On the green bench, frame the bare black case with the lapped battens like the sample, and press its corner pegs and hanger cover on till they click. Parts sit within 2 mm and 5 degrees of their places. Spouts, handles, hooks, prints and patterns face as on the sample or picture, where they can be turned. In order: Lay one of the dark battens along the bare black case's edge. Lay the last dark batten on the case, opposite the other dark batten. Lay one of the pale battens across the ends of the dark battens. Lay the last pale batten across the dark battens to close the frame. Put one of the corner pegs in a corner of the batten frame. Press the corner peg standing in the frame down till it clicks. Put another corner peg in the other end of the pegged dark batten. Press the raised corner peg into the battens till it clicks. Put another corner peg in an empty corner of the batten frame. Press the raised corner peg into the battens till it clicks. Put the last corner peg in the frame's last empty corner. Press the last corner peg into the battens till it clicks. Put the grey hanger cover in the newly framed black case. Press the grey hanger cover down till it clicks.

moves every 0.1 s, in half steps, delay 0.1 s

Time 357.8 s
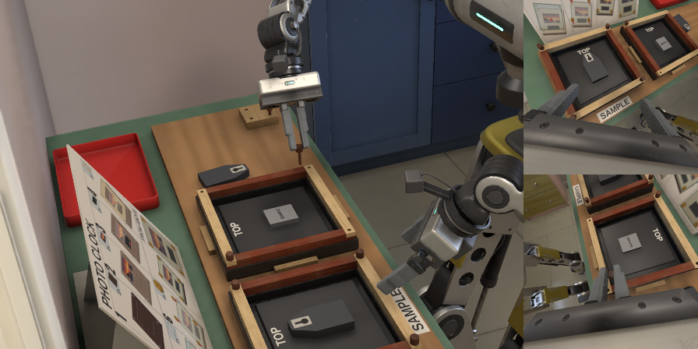C534 R502713585513578439402501480012e523649684 L531709499441577527541500591110e630672456

R535500404500468500500e433494411
R535500404498468500500
R535500406498470500500
R533504412500472500500
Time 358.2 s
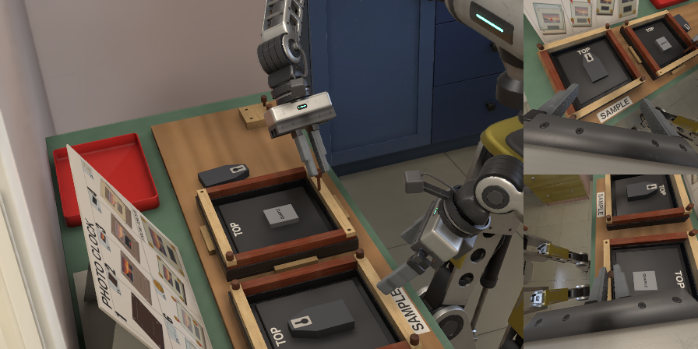C534 R509713564528578444410500456012e508648665 L531709499441577527541500591110e630672456

R527510428500476500500
R519514446500482500500
R510514472498490500500
R504514490
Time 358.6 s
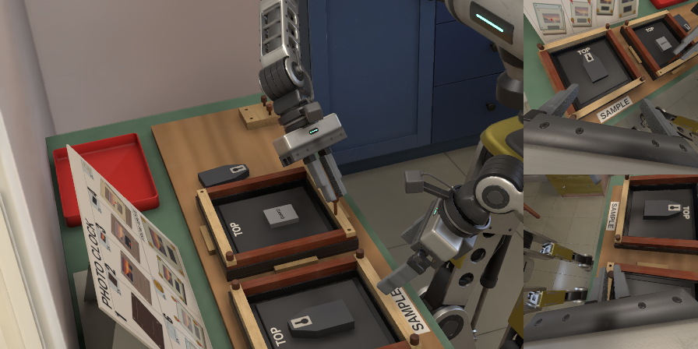C534 R515716549537578450418501442012e501651647 L531709499441577527541500591110e630672456

R500510498
hold
hold
R500502502
hold
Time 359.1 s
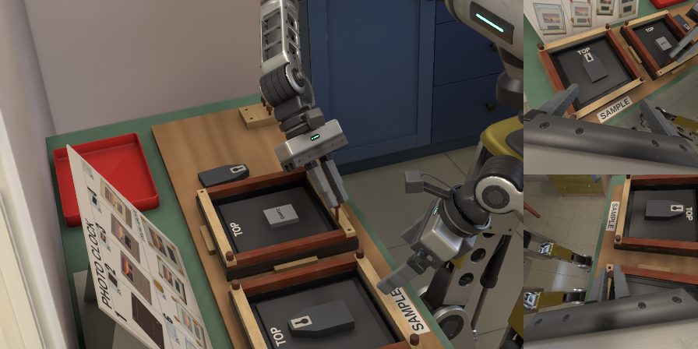C534 R515717549537578449419500442012e501652645 L531709499441577527541500591110e630672456

R500500500
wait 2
R504500496
R508500492
R516500488
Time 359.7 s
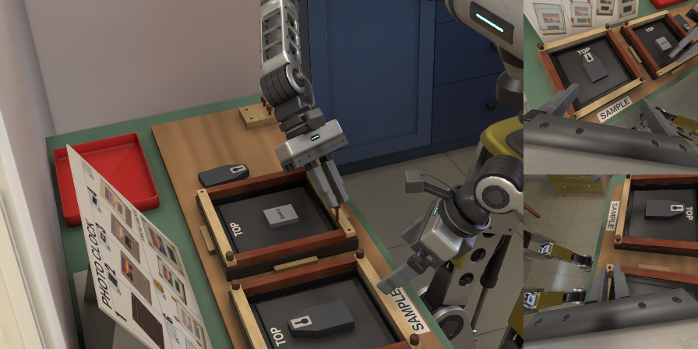C534 R515717549537578449419500442012e501653645 L531709499441577527541500591110e630672456

R520500484
R518504486500500502500
R512508492
R506510496
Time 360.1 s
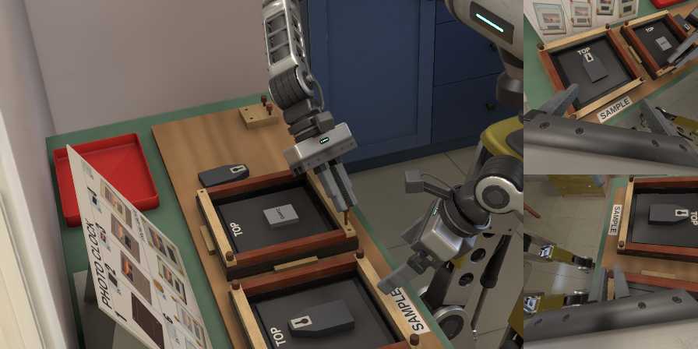C534 R519718546536578449419500442012e500652642 L531709499441577527541500591110e630672456

R502514498e498500492
R500518500
R500520500
R500524500
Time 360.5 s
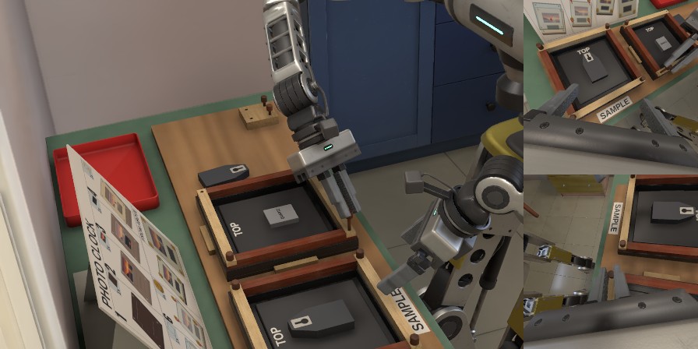C534 R520721545536578449419500442012e500653640 L531709499441577527541500591110e630673456

R500526500
R500520500
R500514500
hold
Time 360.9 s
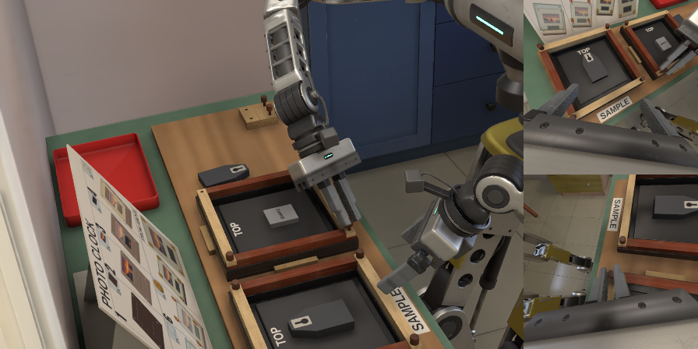C534 R520725545536578449419500442012e500655640 L531709499441577527541500591110e630673456

R500510500
hold
hold
R500508500500500500511
hold
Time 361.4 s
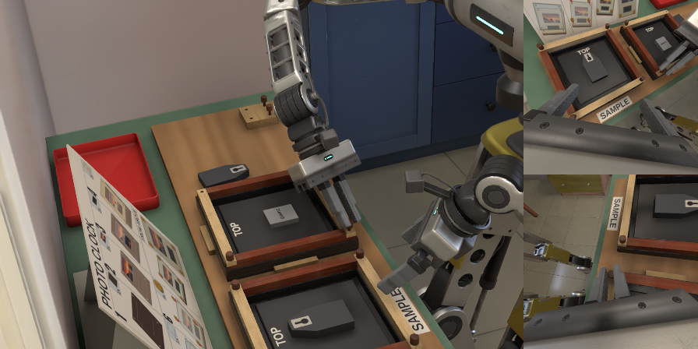C534 R520725545536578449419500442012e500656640 L531709499441577527541500591110e630673456

R500504500
hold
R500496500
R500480500
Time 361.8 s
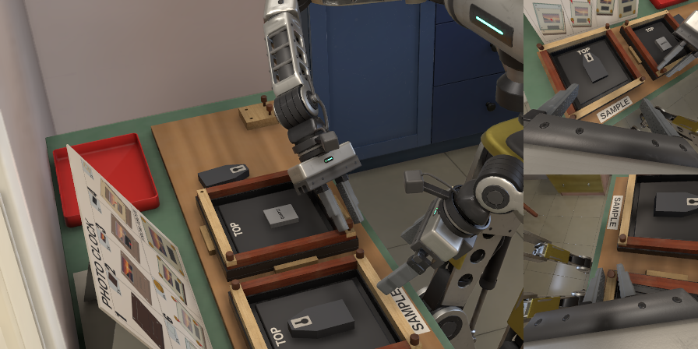C534 R520726545536578449419500442023e500656640 L531709499441577527541500591110e630673456

R500466500
R500474500
R500488500
hold
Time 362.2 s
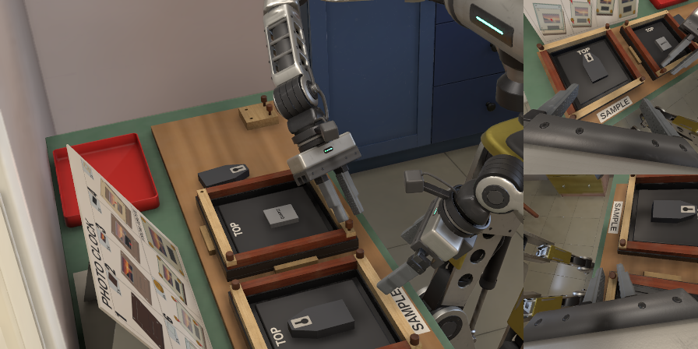C534 R520721545536578449419499442023e500653641 L531709499441577527541500591110e630673456

hold
R500500500500500500477
hold
hold
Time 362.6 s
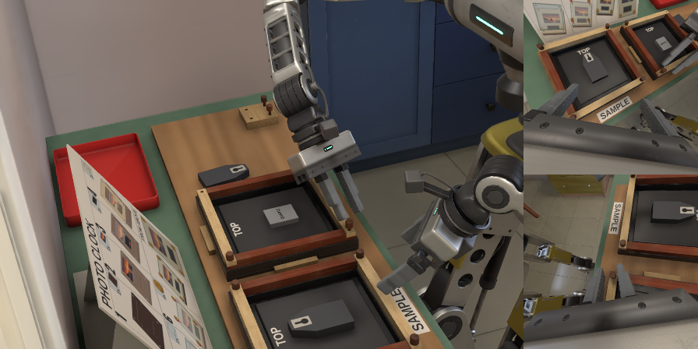C534 R520721545536578449419500442012e500653641 L531709499441577527541500591110e630673456

hold
R500502500
R500516500
R500530500
R500530500
